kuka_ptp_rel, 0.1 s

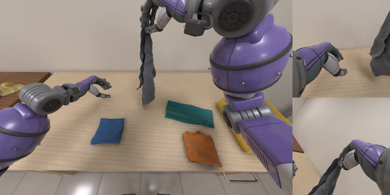R joints 84 22 -24 126 44 -74 22, 527 -1 1213, 54 46 -71, 54 46 71, 0, tips 16 43 122, 21 58 124, 4 57 125, -12 55 122. L joints 35 48 -6 130 43 -58 54, 505 183 968, 28 -54 -79, -96 -14 -25, 37, tips 16 -21 124, 21 -72 125, 4 -73 125, -13 -75 122. Torso joints 413. Base. Head 0 48. Camera 172 0 1291, 67 0 -74, 0 -100 0

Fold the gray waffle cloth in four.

L: PTP_REL {A1 -1.26, A2 -2.64, A3 0.00, A4 1.72, A5 -3.89, A6 -0.83, A7 3.08}
L: GRIP(39.1)
L: SET_thumb({thumb_x -1.0, thumb_y -0.6, thumb_z 0.0})
L: SET_ring({ring_x 0.0, ring_y 1.6, ring_z 0.0})
